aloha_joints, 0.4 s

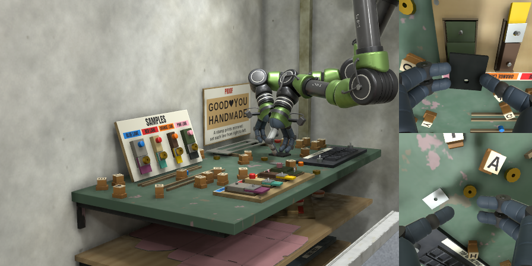R joints -21 16 75 32 -111 61, 480 -12 66, 4 -2 -100, 83 -55 5, 29, tips 0 -23 129, 12 23 131, -12 22 130. L joints -25 -19 113 -40 -106 -77, 327 183 76, 2 1 -100, 9 100 1, 37, tips 0 27 129, 12 -27 131, -12 -27 131. Torso joints 816. Base. Camera -493 1823 435, 56 -81 -16, -82 -57 -1
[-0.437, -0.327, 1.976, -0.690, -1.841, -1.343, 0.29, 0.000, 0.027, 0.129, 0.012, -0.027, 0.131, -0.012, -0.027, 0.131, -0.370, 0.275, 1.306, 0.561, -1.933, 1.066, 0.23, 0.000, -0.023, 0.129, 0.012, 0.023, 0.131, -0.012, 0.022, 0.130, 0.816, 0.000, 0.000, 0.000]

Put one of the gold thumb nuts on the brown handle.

[-0.501, -0.345, 1.944, -0.646, -1.909, -1.188, 0.17, 0.000, 0.020, 0.126, 0.012, -0.021, 0.129, -0.012, -0.021, 0.129, -0.362, 0.309, 1.205, 0.515, -1.911, 0.961, 0.23, 0.000, -0.023, 0.129, 0.012, 0.023, 0.130, -0.012, 0.022, 0.130, 0.816, 0.000, 0.000, 0.000]
